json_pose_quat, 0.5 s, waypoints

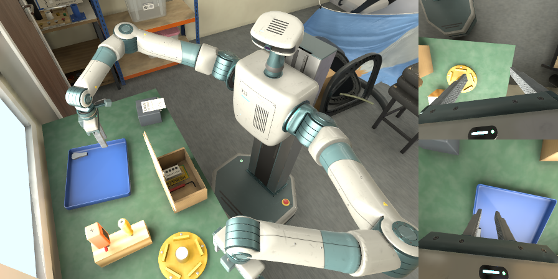R 644 -388 899, -1 1 -100, 37 93 1, 39. L 565 369 1000, 0 0 -100, 0 100 0, 128. Base. Camera 728 472 1815, -38 -49 -78, -78 63 -1
{"right": {"position": [0.644, -0.388, 0.899], "rotation": [0.008, -0.190, -0.982, -0.005], "gripper": 0.039}, "left": {"position": [0.565, 0.369, 1.000], "rotation": [0.001, 0.000, -1.000, 0.000], "gripper": 0.128}, "base": [0.000, 0.000, 0.000]}

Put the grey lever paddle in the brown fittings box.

{"right": {"position": [0.754, -0.454, 0.881], "rotation": [0.001, -0.210, -0.978, -0.001]}, "left": {"position": [0.565, 0.370, 1.000]}}
